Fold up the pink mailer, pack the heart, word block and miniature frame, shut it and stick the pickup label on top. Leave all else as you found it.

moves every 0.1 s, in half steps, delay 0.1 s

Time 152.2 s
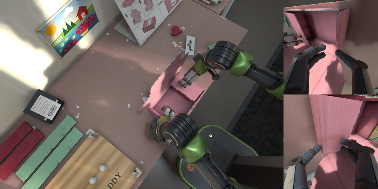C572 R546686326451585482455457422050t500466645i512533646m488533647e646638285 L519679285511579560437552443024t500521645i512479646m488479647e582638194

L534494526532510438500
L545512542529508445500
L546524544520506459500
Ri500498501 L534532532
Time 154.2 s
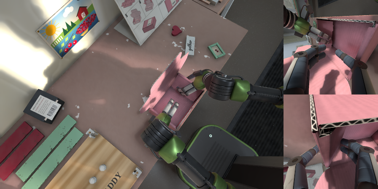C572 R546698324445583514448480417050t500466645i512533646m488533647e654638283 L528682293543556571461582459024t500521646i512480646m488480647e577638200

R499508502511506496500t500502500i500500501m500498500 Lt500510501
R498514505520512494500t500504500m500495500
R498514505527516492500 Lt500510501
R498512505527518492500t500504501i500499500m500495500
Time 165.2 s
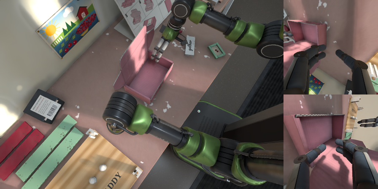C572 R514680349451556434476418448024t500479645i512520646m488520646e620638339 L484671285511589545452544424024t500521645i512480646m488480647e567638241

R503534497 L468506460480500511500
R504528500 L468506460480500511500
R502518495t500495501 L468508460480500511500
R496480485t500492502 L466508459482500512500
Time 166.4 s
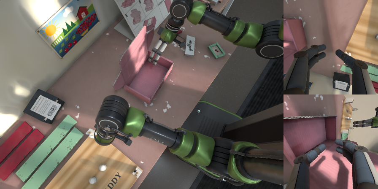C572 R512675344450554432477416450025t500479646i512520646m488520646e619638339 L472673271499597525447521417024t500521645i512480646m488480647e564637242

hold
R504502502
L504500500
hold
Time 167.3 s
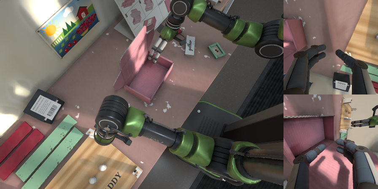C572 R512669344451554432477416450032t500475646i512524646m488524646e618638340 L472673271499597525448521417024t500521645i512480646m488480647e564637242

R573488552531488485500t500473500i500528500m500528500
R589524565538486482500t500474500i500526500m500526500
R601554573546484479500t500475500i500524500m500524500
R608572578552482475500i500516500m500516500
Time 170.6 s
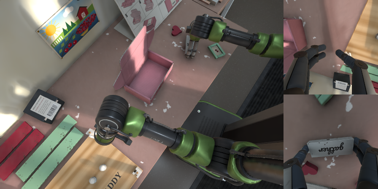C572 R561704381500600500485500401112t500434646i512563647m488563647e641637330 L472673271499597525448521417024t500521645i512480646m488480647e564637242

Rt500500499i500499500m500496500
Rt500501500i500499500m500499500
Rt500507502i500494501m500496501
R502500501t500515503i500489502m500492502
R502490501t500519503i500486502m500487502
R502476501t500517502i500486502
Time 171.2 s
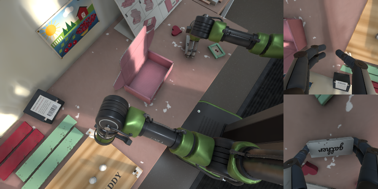C572 R561704381500600500485500401107t500437646i512561646m488562647e641637330 L472673271499597525448521417024t500521645i512480646m488480647e564637242

R503450499i500485502m500486502
R504432500i500484502
R504442500
R504466500
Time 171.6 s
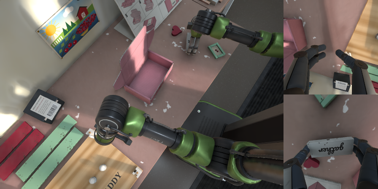C572 R561696381500600500485500401107t500438646i512561647m488561647e642637330 L472673271499597525448521417024t500521645i512480646m488480647e564637242

hold
hold
R502500501
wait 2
R469484467500502504500
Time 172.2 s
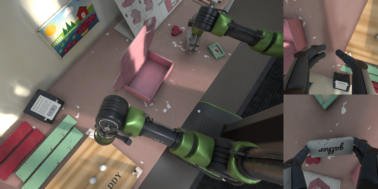C572 R561693381500600500485500401107t500438646i512561647m488561647e642637330 L472673271499597525448521417024t500521645i512480646m488480647e564637242

R436466432503504508500
R407452403504504511500
R397450391503504512500
R394454388503506512500
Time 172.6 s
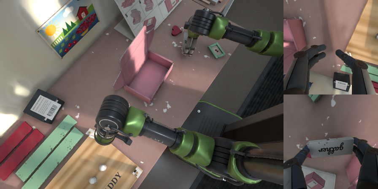C572 R552688373497600502483501401107t500438646i512561647m488561647e639638333 L472673271499597525448521417024t500521645i512480646m488480647e564637242

R393460385501508512500
R393470385502510510500
R394480388500510509500
R400498395499514506500
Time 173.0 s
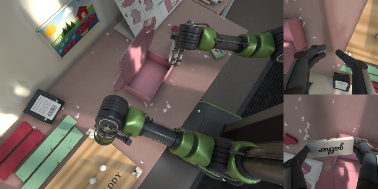C572 R535681355491600504479502402107t500438646i512561647m488561647e625638335 L472673271499597525448521417024t500521645i512480646m488480647e564637242

R407516403498518504500
R422546418496522500500
R439572434493528497500
R459598449491536492500
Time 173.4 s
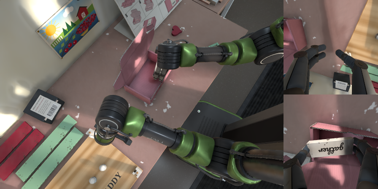C572 R519683339489599505470502405106t500438646i512561647m488561647e608636332 L472673271499597525448521417024t500521645i512480646m488480647e564637242

R475610463490542487500
R491592476494534489500
R499562488
R504530495
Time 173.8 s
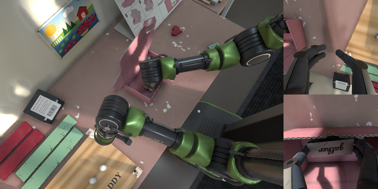C572 R513699332496600503451500413106t500438646i512561647m488561647e595632329 L472673271499597525448521417024t500521645i512480646m488480647e564637242

hold
hold
hold
R504502502
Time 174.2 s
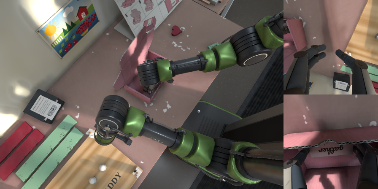C572 R513703331497600502448500414107t500438646i512561647m488561647e593631329 L472673271499597525448521417024t500521645i512480646m488480647e564637242

hold
hold
R504502502500500500500t500512501i500488501m500490501
Rt500504501i500496501m500497501
Rt500499500i500501500m500501500
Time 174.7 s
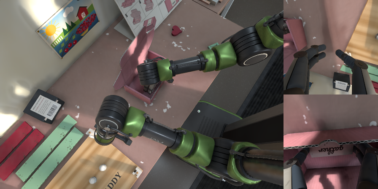C572 R513703331497600502448500414107t500437646i512561646m488561647e593631329 L472673271499597525448521417024t500521645i512480646m488480647e564637242

Rt500498500i500502500m500502500
R503500499t500497500i500503500m500503500
Rt500496500i500504500m500504500
Rt500494500i500508500m500506500
Rt500496500i500506500
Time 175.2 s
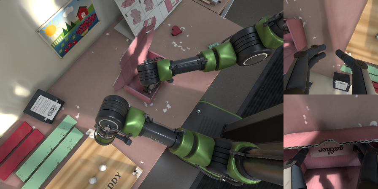C572 R513703331497600502448500414114t500434645i512565646m488565647e593631329 L472673271499597525448521417024t500521645i512480646m488480647e564637242

Ri500503500
hold
hold
R504494502
R504482502499498502500
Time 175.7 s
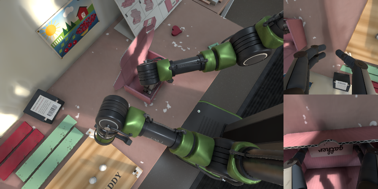C572 R513703331497600502448500414124t500429645i512570646m488570647e593631329 L472673271499597525448521417024t500521645i512480646m488480647e564637242

R503458503499496506500
R503434503499490513500
R512410499499478517500
R527398499500466520500
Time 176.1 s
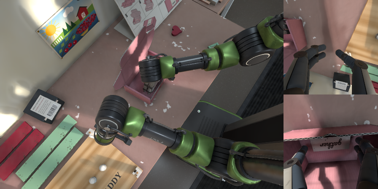C572 R512696332493600501451498413124t500429645i512570646m488570647e595632329 L472673271499597525448521417024t500521645i512480646m488480647e564637242

R567408516501458518500
R605430539503454514500
R632462562500452509500
R644486576499452506500
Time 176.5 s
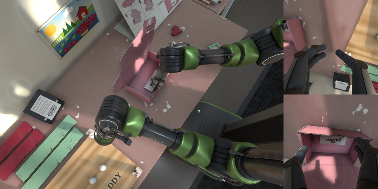C572 R522682335483599498473494404124t500429645i512570646m488570647e611637332 L472673271499597525448521418024t500521645i512480646m488480647e564637242

R647506582497454503500
R647520584498456499500
R644528581499456497500
R642534580502458495500
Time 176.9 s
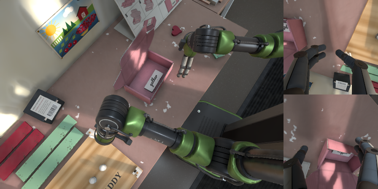C572 R545682348483598492498492400124t500429645i512570646m488570647e640638336 L472673272499597525448521417024t500521645i512480646m488480647e564637242

R643538578503460493500
R643540578506462492500
R644542576509462489500
R643542573514464489500
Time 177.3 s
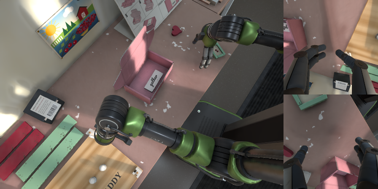C572 R568688361490599490521492403124t500429645i512570646m488570647e663631328 L472673271499597525448521417024t500521645i512480646m488480647e564637242

R640542568516466488500
R612534553516474489500
R571522533
hold
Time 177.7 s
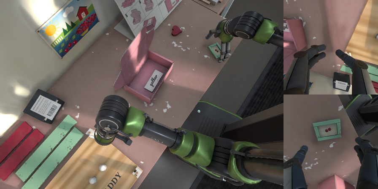C572 R588694371497600496537497407124t500429645i512570646m488570647e670624308 L472673271499597525448521417024t500521645i512480646m488480647e564637242

hold
hold
hold
hold
R516508507507496490500
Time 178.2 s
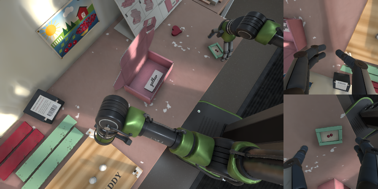C572 R590694372498600498539499408124t500429645i512570646m488570647e669623304 L472673271499597525448521417024t500521645i512480646m488480647e564637242

R529514513510494482500
R529514513510494482500
hold
hold
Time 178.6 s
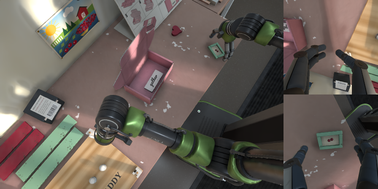C572 R593696374505600502541499409124t500429645i512570646m488570647e670623305 L472673271499597525448521417024t500521645i512480646m488480647e564637242

hold
hold
R504518502t500505500i500495500m500496500
R504532502t500512500i500487500m500489500
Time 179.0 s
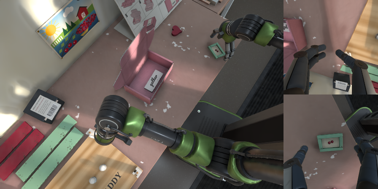C572 R594696374507600503542500409123t500430645i512570646m488570647e670623305 L472673271499597525448521417024t500521645i512480646m488480647e564637242

R504544502t500512500m500489500
R504546502t500512500i500488500m500489500
R504534500t500512500i500488500m500489500
R504520500t500512500i500487500m500489500
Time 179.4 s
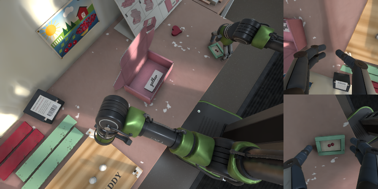C572 R594702374507600503542500409096t500443646i512556646m488557647e669624306 L472673271499597525448521417024t500521645i512480646m488480647e564637242

Rt500512500i500488500m500489500
Rt500512500i500488500m500489500
Rt500499500i500499500m500489500
Rt500502500i500497500m500499500
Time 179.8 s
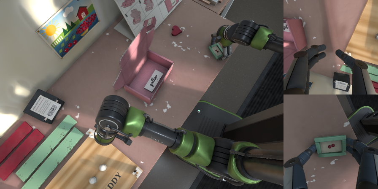C572 R594703374507600503542500409076t500453646i512546646m488546647e669624306 L472673271499597525448521417024t500521645i512480646m488480647e564637242

Rt500509499i500493500m500496500
Rt500517499i500489500m500493500
Rt500518498i500487499m500490499
R504502502t500518498i500485499m500488499
R504492502t500517498i500484499
R504478502
R504452502
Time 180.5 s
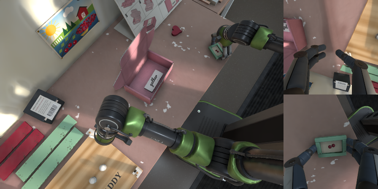C572 R594703374507600503542500409073t500456645i512546646m488546647e669624306 L472673271499597525448521417024t500521645i512480646m488480647e564637242

R504432500
R504442500
hold
R504488502
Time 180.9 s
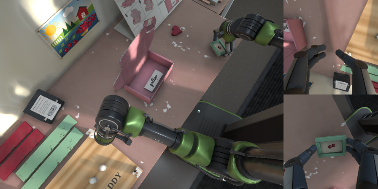C572 R594694374507600503542500409073t500456645i512546646m488546647e670623305 L472673271499597525448521417024t500521645i512480646m488480647e564637242

hold
hold
hold
hold
hold
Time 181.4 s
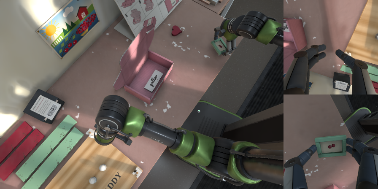C572 R594692374507600503542500409073t500456645i512546646m488546647e671623305 L472673271499597525448521417024t500521645i512480646m488480647e564637242

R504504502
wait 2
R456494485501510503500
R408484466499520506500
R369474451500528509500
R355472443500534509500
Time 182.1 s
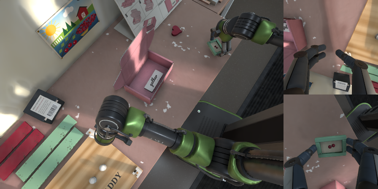C572 R586691371506600503536500407073t500456645i512546646m488546647e671625313 L472673271499597525448521417024t500521645i512480646m488480647e564637242

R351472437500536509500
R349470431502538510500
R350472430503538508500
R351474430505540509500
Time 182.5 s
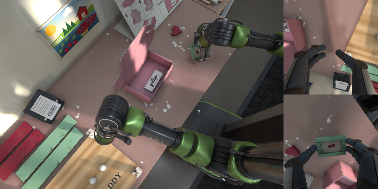C572 R561686362501600503517503401071t500457645i512543646m488547646e656634332 L472673272499597525448521417024t500521645i512480646m488480647e564637242

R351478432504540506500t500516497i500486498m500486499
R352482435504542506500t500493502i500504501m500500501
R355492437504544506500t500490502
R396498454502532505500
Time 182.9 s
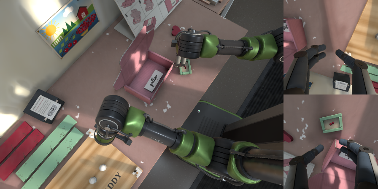C572 R536683351499600506494506400046t500470644i512531646m488534646e629638335 L472673271499597525448521417024t500521645i512480646m488480647e564637242

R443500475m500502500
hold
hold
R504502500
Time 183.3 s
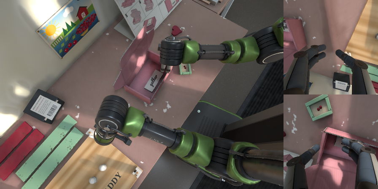C572 R526682346498600507483507402057t500463645i512537647m488537647e613637334 L472673271499597525448521417024t500521645i512480646m488480647e564637242

hold
hold
R514498502498496499500t500494500i500506500m500506500 L503500499
R532496507498492499500t500486500i500514500m500514500
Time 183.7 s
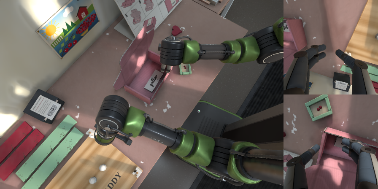C572 R526682346498600507483507402057t500462645i512537647m488537647e613637334 L472673271499597525448521417024t500521645i512480646m488480647e564637242

R561496511496486498500t500478500i500522500m500522500
R585500515495480498500
R603518519493476497500
R608540519493474497500 L504500502
